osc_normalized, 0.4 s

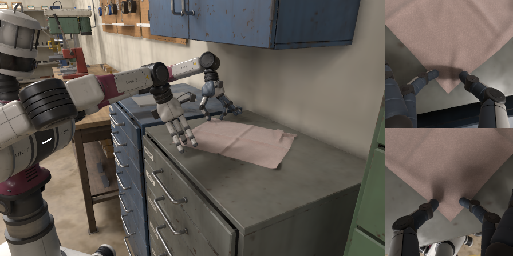R 570 211 1120, 30 22 -93, 53 -84 -3, 36, tips 0 -28 145, 23 102 129, 0 26 147, -23 102 129. L 626 452 1119, 21 -39 -90, -85 -52 2, 36, tips 0 28 145, 23 -101 130, 0 -26 146, -23 -103 129. Camera 875 -611 1489, -29 89 -36, 95 31 0

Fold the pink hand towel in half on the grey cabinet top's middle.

[-0.001, 0.001, -0.023, 0.000, 0.000, 0.000, 0.43, 0.000, 0.000, 0.000, 0.000, 0.000, 0.000, 0.000, 0.000, 0.000, 0.000, 0.000, 0.000, 0.000, 0.001, -0.025, 0.000, 0.000, 0.000, 0.48, 0.000, -0.014, 0.000, 0.000, 0.000, 0.000, 0.000, 0.018, -0.003, 0.000, 0.007, 0.007]
